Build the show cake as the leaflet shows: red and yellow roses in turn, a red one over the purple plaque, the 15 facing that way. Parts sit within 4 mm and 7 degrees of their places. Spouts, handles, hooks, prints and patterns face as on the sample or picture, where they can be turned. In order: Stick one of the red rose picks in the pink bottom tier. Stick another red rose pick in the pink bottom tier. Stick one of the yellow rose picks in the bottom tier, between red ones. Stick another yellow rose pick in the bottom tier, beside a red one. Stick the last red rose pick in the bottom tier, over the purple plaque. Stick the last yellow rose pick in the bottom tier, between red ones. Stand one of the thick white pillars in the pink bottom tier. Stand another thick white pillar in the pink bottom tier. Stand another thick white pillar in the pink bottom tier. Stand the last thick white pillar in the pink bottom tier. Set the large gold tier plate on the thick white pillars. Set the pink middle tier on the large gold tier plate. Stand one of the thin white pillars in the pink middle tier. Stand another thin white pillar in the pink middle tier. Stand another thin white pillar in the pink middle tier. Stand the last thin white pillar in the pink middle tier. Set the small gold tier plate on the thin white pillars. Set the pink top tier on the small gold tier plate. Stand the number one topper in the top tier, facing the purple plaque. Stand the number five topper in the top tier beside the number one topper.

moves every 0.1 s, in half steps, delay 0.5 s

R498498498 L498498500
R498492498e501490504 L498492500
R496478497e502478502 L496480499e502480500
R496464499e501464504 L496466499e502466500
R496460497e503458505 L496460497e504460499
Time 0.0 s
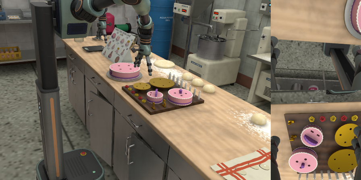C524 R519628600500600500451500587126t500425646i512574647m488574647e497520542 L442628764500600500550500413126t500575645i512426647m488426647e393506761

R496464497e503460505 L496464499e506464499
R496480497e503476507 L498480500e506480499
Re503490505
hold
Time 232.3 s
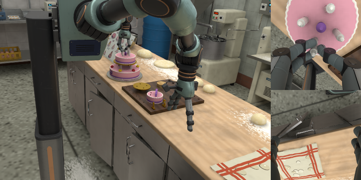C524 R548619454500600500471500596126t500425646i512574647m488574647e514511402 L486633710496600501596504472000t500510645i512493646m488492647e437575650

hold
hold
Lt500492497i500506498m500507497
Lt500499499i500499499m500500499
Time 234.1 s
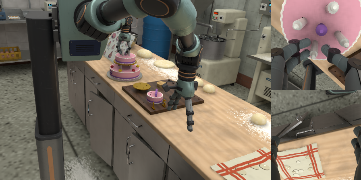C524 R548619454500600500471500596126t500425646i512574647m488574647e514511402 L486638710496600501596504472018t500518646i512483647m488483647e438577649

hold
L497488500
L497480500
L498472497
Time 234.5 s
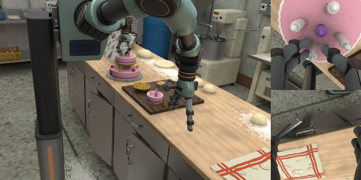C524 R548619454500600500471500596126t500425646i512574647m488574647e514511402 L486639710496600501596504472018t500518646i512483647m488483647e438577648

L498466497
L498462497
L498462497
L498478497
hold
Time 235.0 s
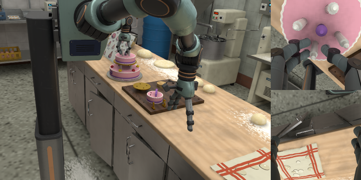C524 R548619454500600500471500596126t500425646i512574647m488574647e514511402 L486637710496600501596504472018t500518646i512483647m488483647e438576649

L499498498
hold
L499496496t500504500i500497500m500497500
L502486486500508500500t500512500i500488500m500488500
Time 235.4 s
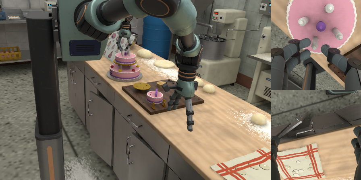C524 R548619454500600500471500596126t500425646i512574647m488574647e514511402 L486630710496600501596504472018t500518646i512483647m488483647e436573650

L510478473500518500500t500520500i500480500m500480500
L522484449499528498500t500525500i500475500m500475500
L533496426499540498500t500527500i500473500m500473500
L539508412499548498500t500527499i500472499m500472499
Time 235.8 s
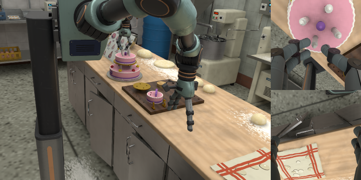C524 R548619454500600500471500596126t500425646i512574647m488574647e514511402 L487629710496600501596504472018t500518646i512483647m488483647e436573650

L545518402499552498500t500528499i500476500m500476500
L545528402499554498500t500521499i500482500m500482500
L544532408499552498500t500514499i500489500m500489500
L544536408499552498500t500505500i500491499m500491499
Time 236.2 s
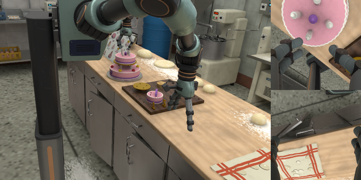C524 R548619454500600500471500596126t500425646i512574647m488574647e514511402 L490626704496600501591504460054t500536646i512466647m488466647e433572651

L544538411499554498500t500502500
L542542412497554500500i500497500
L542546412497554500500
L542550415499552498500
